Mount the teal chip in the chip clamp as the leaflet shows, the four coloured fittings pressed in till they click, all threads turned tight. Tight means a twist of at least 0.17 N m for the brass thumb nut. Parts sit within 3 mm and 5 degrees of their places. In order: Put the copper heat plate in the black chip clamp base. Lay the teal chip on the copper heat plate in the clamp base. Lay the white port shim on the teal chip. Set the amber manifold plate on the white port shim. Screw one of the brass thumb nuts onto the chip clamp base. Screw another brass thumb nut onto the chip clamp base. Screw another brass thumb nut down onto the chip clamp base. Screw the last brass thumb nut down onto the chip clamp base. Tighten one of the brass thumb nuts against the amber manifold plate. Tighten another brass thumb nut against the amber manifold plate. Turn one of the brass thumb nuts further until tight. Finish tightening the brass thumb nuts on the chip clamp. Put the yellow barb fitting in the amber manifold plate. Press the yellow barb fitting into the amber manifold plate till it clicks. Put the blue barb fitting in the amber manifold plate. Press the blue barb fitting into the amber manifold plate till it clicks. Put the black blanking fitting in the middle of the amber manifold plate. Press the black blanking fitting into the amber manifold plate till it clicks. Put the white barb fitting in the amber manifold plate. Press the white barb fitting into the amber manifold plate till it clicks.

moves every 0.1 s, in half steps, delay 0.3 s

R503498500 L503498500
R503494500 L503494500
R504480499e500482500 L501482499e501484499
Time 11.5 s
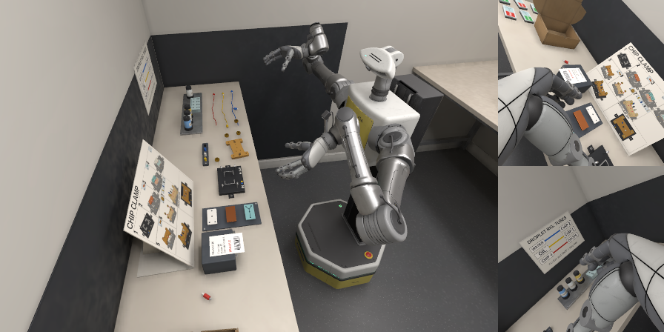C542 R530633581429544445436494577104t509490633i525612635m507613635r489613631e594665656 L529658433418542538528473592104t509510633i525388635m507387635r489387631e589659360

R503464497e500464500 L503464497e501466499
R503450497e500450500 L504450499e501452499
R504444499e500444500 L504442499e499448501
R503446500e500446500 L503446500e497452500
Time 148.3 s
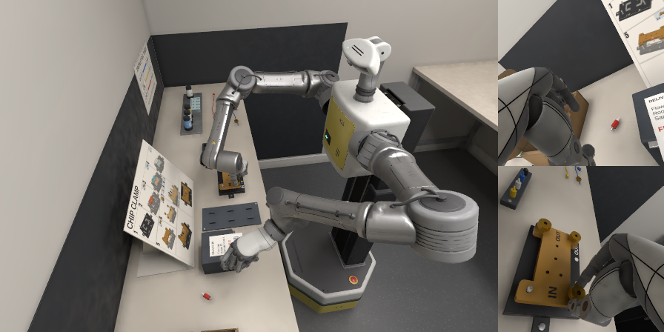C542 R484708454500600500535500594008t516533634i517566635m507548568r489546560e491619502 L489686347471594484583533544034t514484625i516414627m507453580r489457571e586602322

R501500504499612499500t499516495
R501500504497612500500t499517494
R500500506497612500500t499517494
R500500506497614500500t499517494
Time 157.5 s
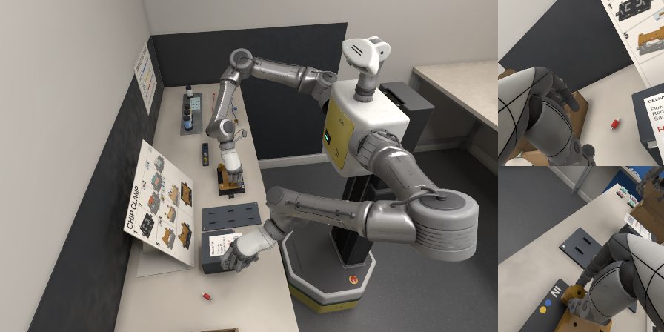C542 R484708454501600501519501402008t516534634i517567635m507548568r489547560e492621552 L489686347471594484583533544034t514484625i516414627m507453580r489457571e586602322

R504496504500516503500t500517495i502485495
Rt500516495
Rt500516495
Rt500512497i502488496
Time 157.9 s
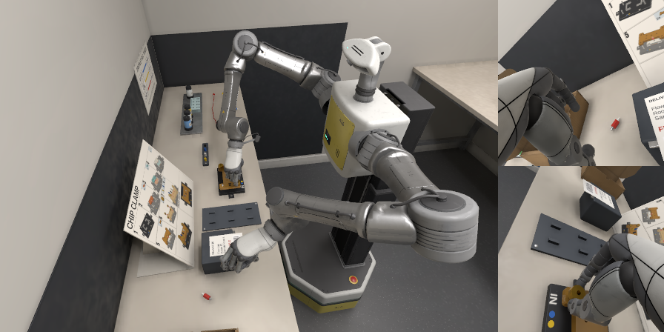C542 R484708454501600500475500403008t516533634i517566635m507548568r489547560e496598541 L489687347471594484583533544034t514484625i516414627m507453580r489457571e586602322

Rt500504499i501496499
R503498503499496501500t500499500i500500499
R504498502499490501500i500501500
R503498503500482500500t500499500
R503500503500472500500t500499500
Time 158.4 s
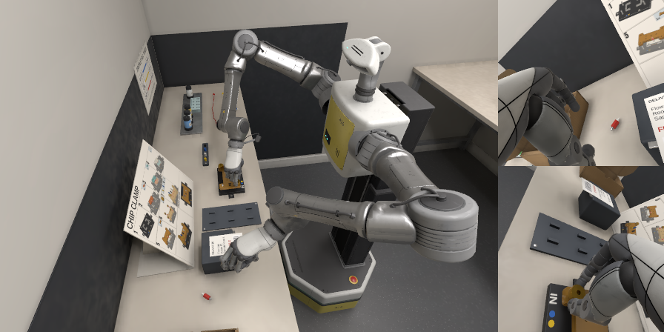C542 R484708454500600500474500403008t516534634i517567635m507548568r489547560e497597540 L489686347471594484583533544034t514484625i516414627m507453580r489457571e586602322

R501500501500460500500t500497500i500502500
R500500503500432500500t499496500i500503500
R500500503500404500500e478632529
R498500504499388499500i500502500m500499504r500498504
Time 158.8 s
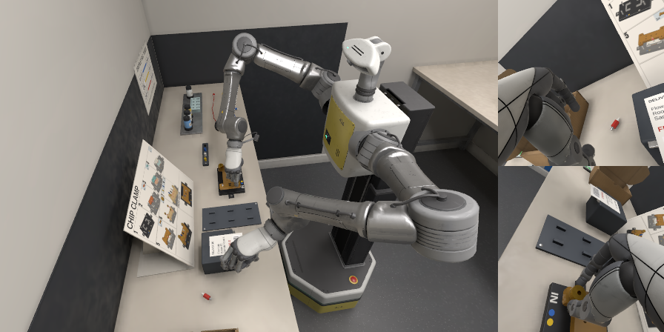C542 R484708454500600500486500401011t515532634i517569635m507548568r489547560e495604546 L489686347470594484583533544034t514484625i516414627m507453580r489457571e586602322

R503498500499384499500m500499506r500499505
R504498499499384499500i499501500m500500508r500499506
R504498499500384500500m500500505r500499506
R504498499501384501500
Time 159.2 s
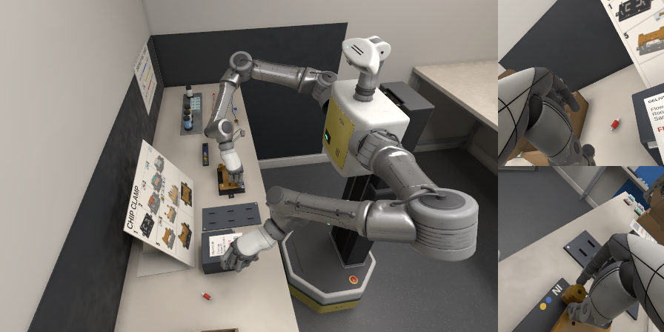C542 R484708455500600501546501411016t515528634i517572635m507548569r489546561e491626552 L489686348471594484583533544034t514484625i516414627m507453580r489457571e586602322

R503498500503384500500m500500502r500498504e492496379
R503498500503384500500m500500502
R503498500503384503500m500500502
R503498500503384503500m500500502
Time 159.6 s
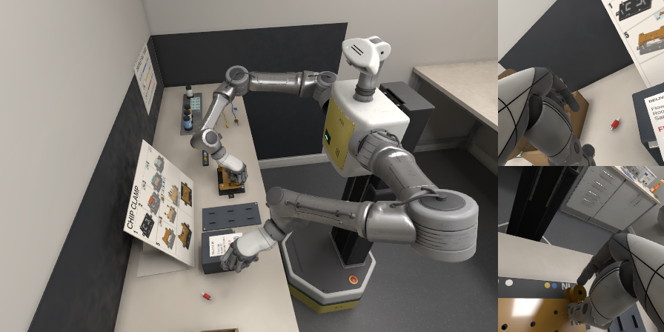C542 R484708454500600499596500473017t515528634i516574635m507547576r489544569e487634534 L489686347471594484583533544034t514484625i516414627m507453580r489457571e586602322

R503498500503384503500m500500502
R501498501503384503500m500500502
R501498501503384503500
R501498501503382503500e516450455
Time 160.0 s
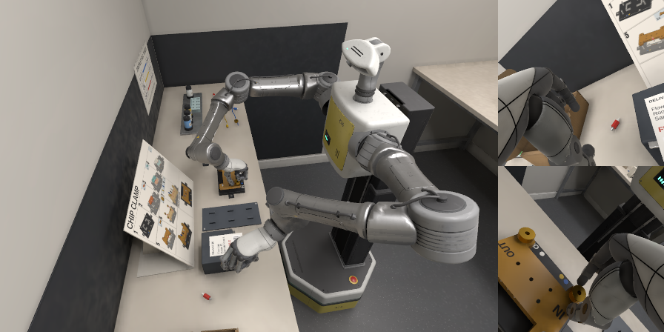C542 R484708454500600498585500553017t515528634i516574635m507547578r489543571e487631514 L489686347471594484583533544034t514484625i516414627m507453580r489457571e586603322

R501498501501382501500
R504496502501384501500
R503498503500384503500
R501496501500384503500
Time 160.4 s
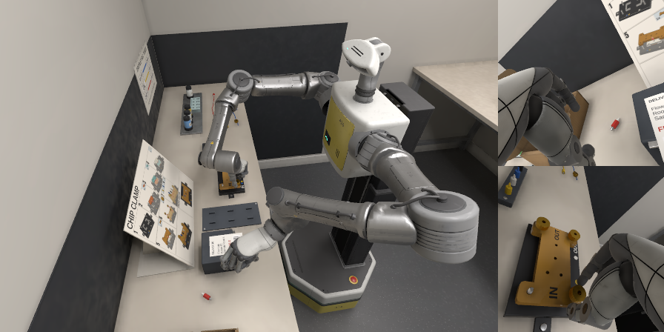C542 R484708454501600499529501596016t515528634i516574635m507546579r489543571e490623504 L489686347471594484583533544034t514484625i516414627m507453580r489457571e586603322

R501496501500386503500
R501498501500386500500e505452544
R503498503500386500500
R503498503500386500500
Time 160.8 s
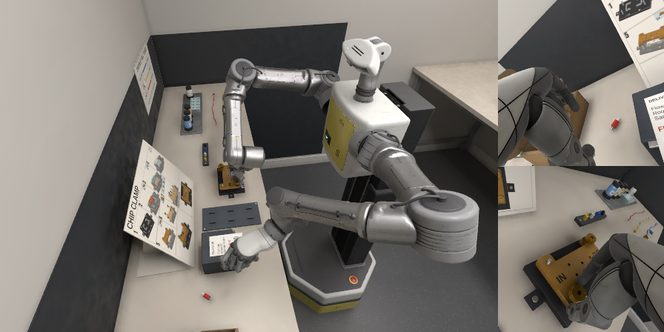C542 R484708454500600500440500580016t515528634i516574635m507547579r489543571e492612505 L489686347471594484583533544034t514484625i516414627m507453580r489457571e586602322

R503498503499386501500
R501498504497386500500e508476594
R501498504499388499500
R503498503499404499500
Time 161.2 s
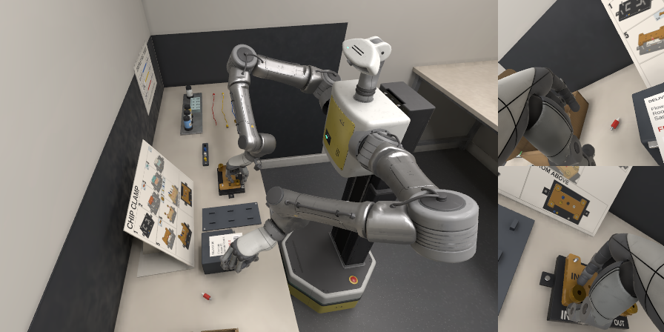C542 R484708454500600501401500510016t515528634i516574635m507547580r489543571e493603516 L489686347471594484583533544034t514484625i516414627m507453580r489457571e586602322

R503498503497426500500e513478537
R500496503497458500500
hold
R501498501499498499500
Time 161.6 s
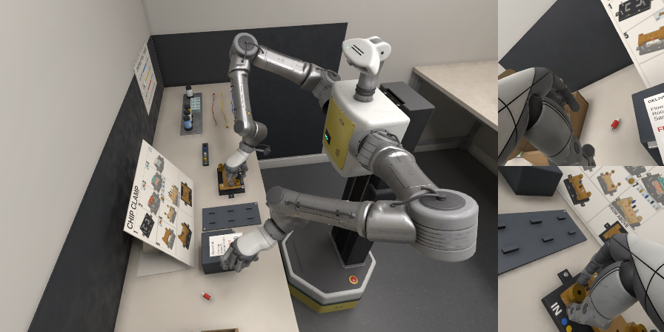C542 R484708454500600501422500438016t515528634i516574635m507547580r489543571e495598533 L489686347471594484583533544034t514484625i516414627m507453580r489457571e586602322

hold
hold
Rt500501500i500498500
R501500501500504500500t501505500i500495500
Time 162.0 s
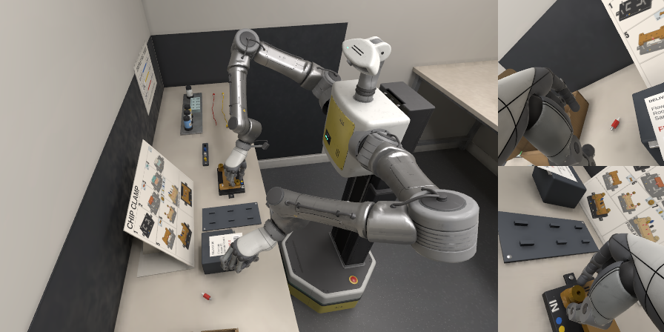C542 R484708454499600500435500424016t515528634i516574635m507547580r489543571e496596535 L489686347471594484583533544034t514484625i516414627m507453580r489457571e586602322

R501500501500506500500i500495500
R503498503500510500500i500494500
R503498503500522500500t500500499i500498500
R503498503500536500500t500506498i501493498m500500499r500501499
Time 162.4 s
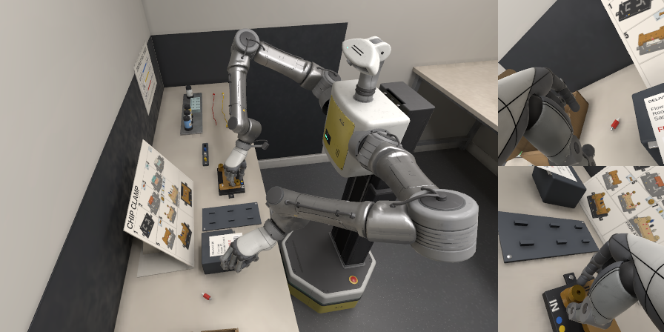C542 R484708454500600500435500424014t515529634i516572636m507547580r489543571e496596535 L489686347471594484583533544034t514484625i516414627m507453580r489457571e586602322

R503500503500558500500t501511497i502488496m500500496r500500497
R501500501500576500500t501512497i502487496r500500497
R503498500500594500500t501513497i502487496m500500497r500500497e487522427
R503498500500604500500t501515496i502486495m500500497r500500497
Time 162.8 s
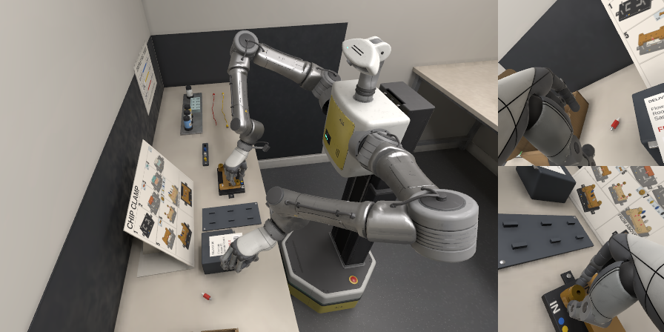C542 R484708454500600500424500435010t516532633i516569636m507547579r489543571e495598534 L489686347471594484583533544034t514484625i516414627m507453580r489457571e586602322

R503498500501610501500t501515496m500500497r500500497
R503500500501610501500t501516495i502484495m500500497r500500497
R503498500501610501500t501516495i502485495m500500497r500501497e497536423
R501498501503610500500t501516495m500500497r500501497
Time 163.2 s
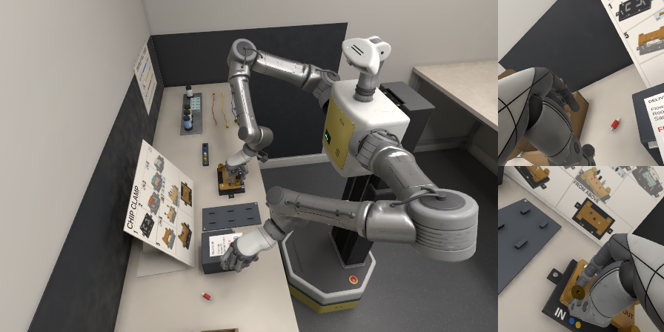C542 R484708454501600499400501492008t516533634i517567635m507547575r489543567e493603522 L489686347471594484583533544034t514484625i516414627m507453580r489457571e586602322

R501498501501610499500t501516496m500500497r500501497
R501498501500610500500t501516495m500501497r500501498
R501500501500610500500t501515496
R501500501500610500500t501516495r500502499
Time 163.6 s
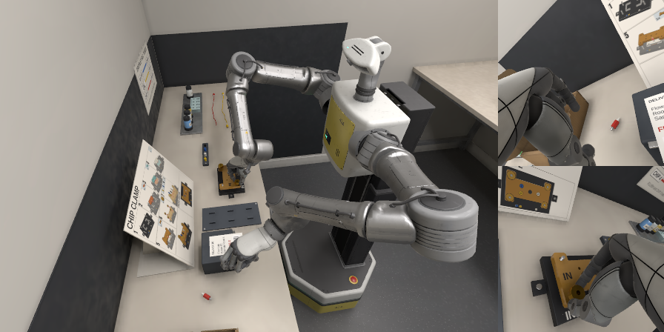C542 R484708454500600500424500565007t516534634i517567635m507547571r489544563e492610508 L489686347471594484583533544034t514484625i516414627m507453580r489457571e586602322

R501498501500610500500t501516495m500501499
R501498501500610500500t501516495
R500500503500610500500t501516495e491544522
R500500503499608499500t501515495
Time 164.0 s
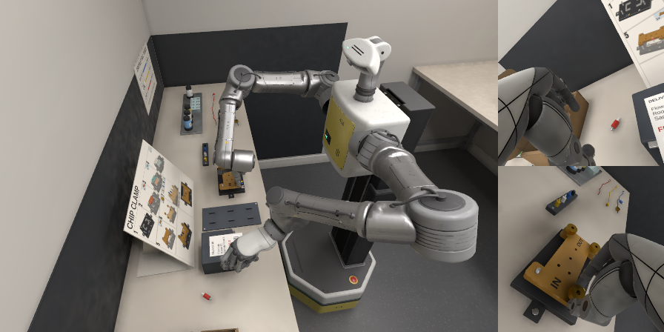C542 R484708454500600500492500600008t516534634i517567635m507548568r489546561e491620503 L489686347471594484583533544034t514484625i516414627m507453580r489457571e586602322

R500498503499608499500t501515495
R500498503499610501500t501516495
R501498504499610501500t501516495
R501498504497610500500t501515495
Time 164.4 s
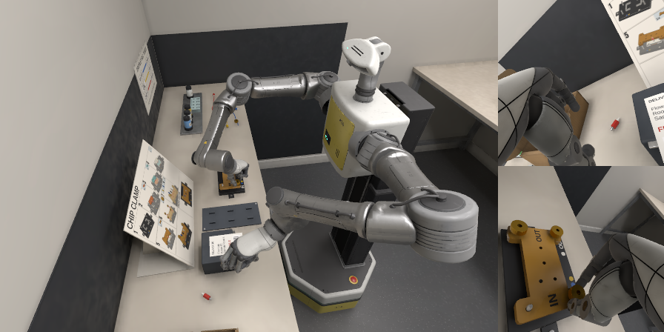C542 R484708454500600500565500576008t516534634i517567635m507549568r489547560e488629508 L489686347471594484583533544034t514484625i516414627m507453580r489457571e586602322

R501498504497610500500t501516495e499510599
R501498504497610500500t501516495 Le491498503
R501498504497610500500t501516495
R501498504497610500500t501516495e518488601
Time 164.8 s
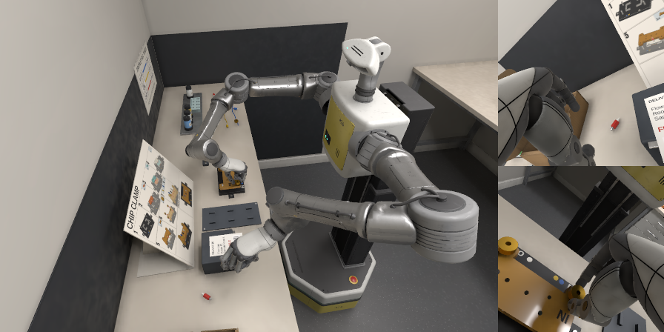C542 R484708454500600501600500508008t516534634i517567635m507549568r489547560e487635524 L489686347471594484583533544034t514484625i516414627m507453580r489457571e586602322

R501498504499610501500t501516495
R501498504499610501500t501516495
R503498503497610503500t501515495
R503498503497606503500t501515495
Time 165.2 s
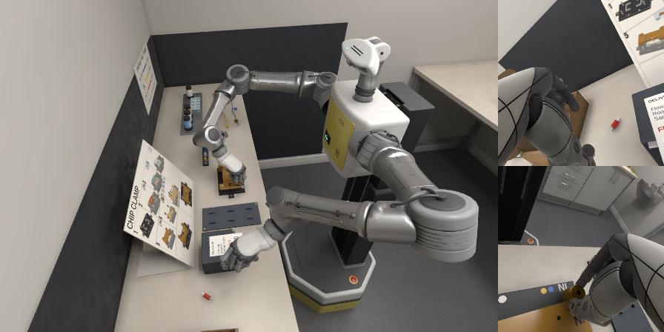C542 R484708454500600501576500435008t516534634i517567635m507549568r489547560e488633544 L489686347470594484583533544034t514484625i516414627m507453580r489457571e586602322

R504498502497592503500t501515495
R504496502499572501500t501515495
R503496503499542501500t501516495
Rt501516495
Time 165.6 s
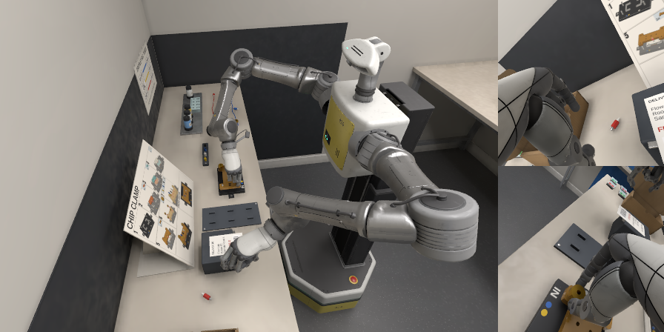C542 R484708454501600501509501400008t516534633i517567635m507549568r489547560e493618553 L489686347471594484583533544034t514484625i516414627m507453580r489457571e586602322

Rt501516495
Rt501516495
Rt501516495
Rt501516495
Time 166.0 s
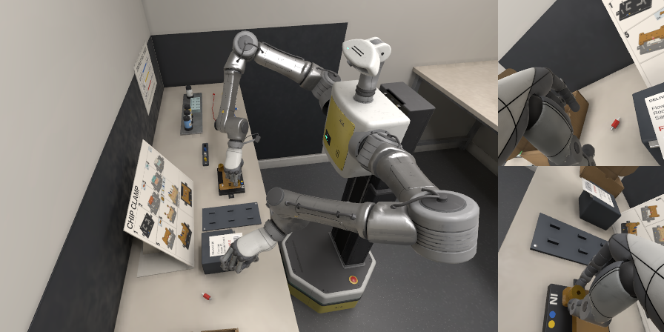C542 R484708454501600500474500403008t516533634i517566635m507549567r489547560e496599541 L489686347471594484583533544034t514484625i516414627m507453580r489457571e586602322

Rt500508498i501492498
Rt500501500i500501500
R504498502500494500500t500499500
R504498502500486500500
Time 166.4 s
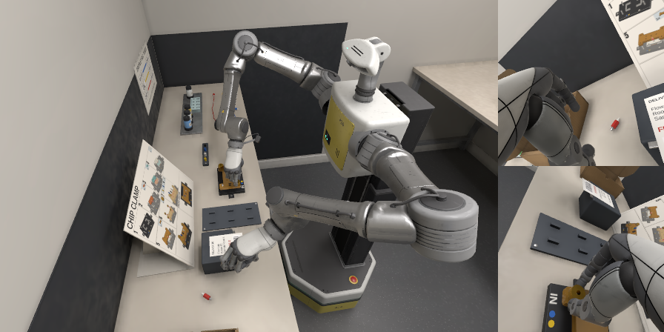C542 R484708454501600500475500403008t516534633i517567635m507549567r489547560e496598541 L489686347471594484583533544034t514484625i516414627m507453580r489457571e586602322

R503500503499478501500t500499500i500500499e487554542
R501500504499470501500i500501500
R501500501500448500500t500497500i500503500
R501502501500416500500i500503500
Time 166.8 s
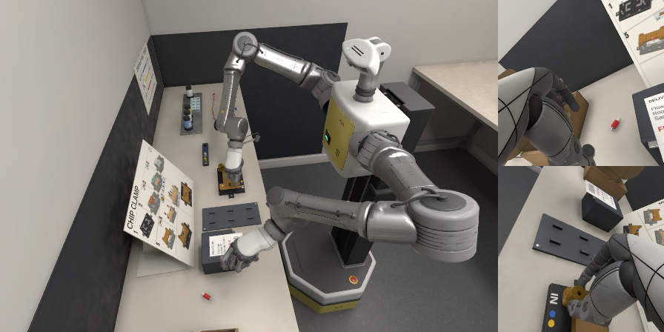C542 R484708454500600500479500402011t515532634i516569635m507549567r489547560e495601544 L489686347471594484583533544034t514484625i516414627m507453580r489457571e586602322

R500500503500394500500i500502500
R500498503499386499500i500501500m500499504r500498504
R503498500499384499500t500499500i500501500m500499506r500497507
R504498499500384497500m500500506r500497507
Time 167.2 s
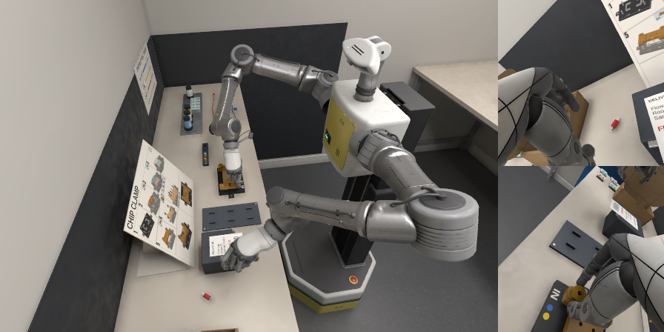C542 R484708454499600501517501401015t515529634i516571635m507549567r489547560e492621554 L489686347471594484583533544034t514484625i516414627m507453580r489457571e586602322

R504498499501384499500m500501504r500499505
R504498499501384501500m499501504r500500504
R503498500501384501500
R503498500503384503500r500500502
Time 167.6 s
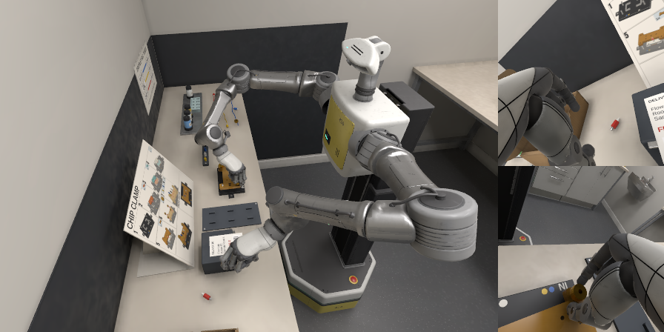C542 R484709455500600499584500445016t515528634i516573635m507548573r489544567e488635543 L489686347471594484583533544034t514484625i516414627m507453580r489457571e586602322

R503498500503384503500m500500502
R503498500503384503500e510466406
R501498501503384503500m500500502
R501496501503384503500
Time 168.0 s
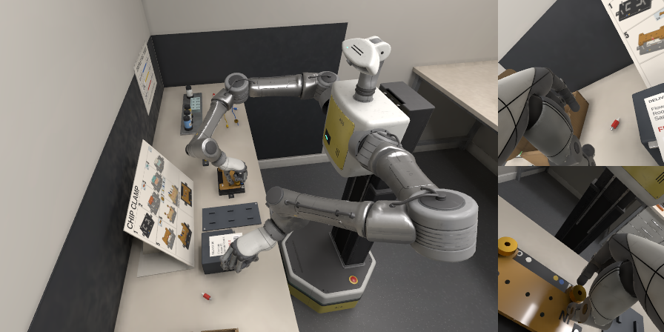C542 R484709454501600498597500524017t515528634i517574635m506548576r489544571e487636521 L489686347471594484583533544034t514484625i516414627m507453580r489457571e586602322

R501496501503384503500m500499501
R503498503501384504500m500499501
R503498503501382504500m500499501
R501498501501384504500m500500501
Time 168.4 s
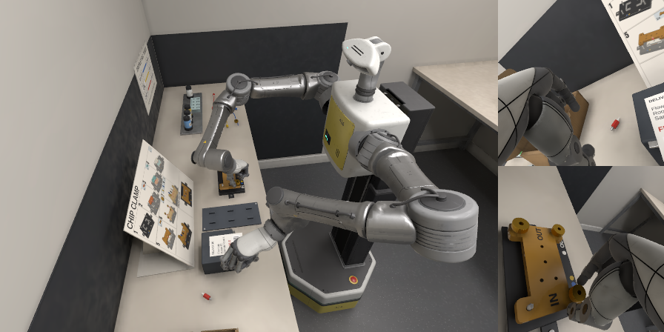C542 R484709454501600499548501588017t515528634i517574635m507548578r489543571e489628507 L489686347471594484583533544034t514484625i516414627m507453580r489457571e586602322

R501496501501384501500m500500501
R501496501500386500500e508446523
R500496503499386501500
R501498504499386501500
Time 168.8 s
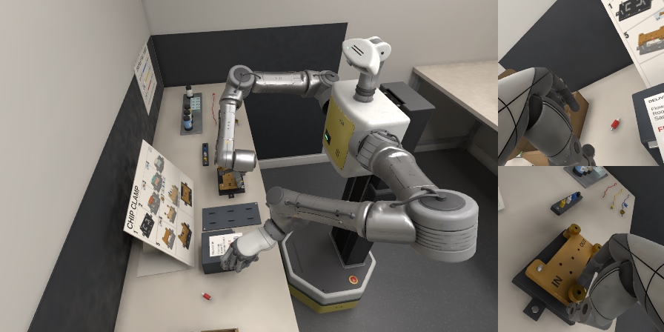C542 R484709454500600500467500595016t515528634i517573635m507547579r489543571e491618504 L489686347471594484583533544034t514484625i516414627m507453580r489457571e586602322

R503498503500386500500
R503498503500386500500
R503498503499384501500e508472591
R503498503497386500500
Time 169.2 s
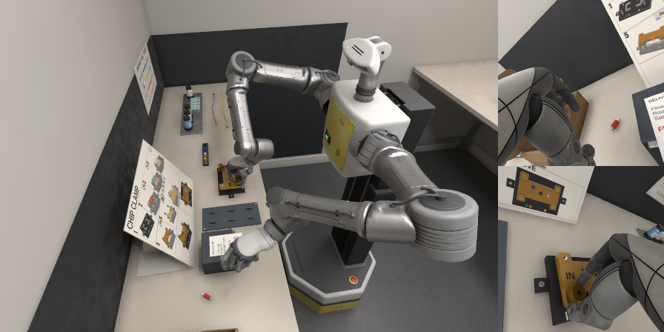C542 R484709454500600500408500540016t515528634i517573635m507547580r489543571e492608512 L489686347471594484583533544034t514484625i516414627m507453580r489457571e586602322

R503496503497396500500
R500496503497414500500
R500498503499442499500
R500498503499472499500
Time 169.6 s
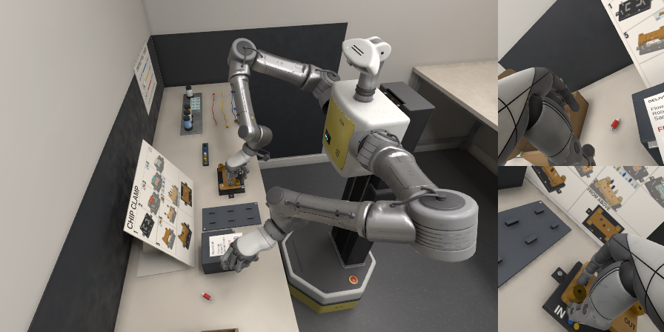C542 R484709454500600501409500460016t515528634i517573635m507547580r489543571e493602529 L489686347471594484583533544034t514484625i516414627m507453580r489457571e586602322

Re501494499
hold
hold
hold
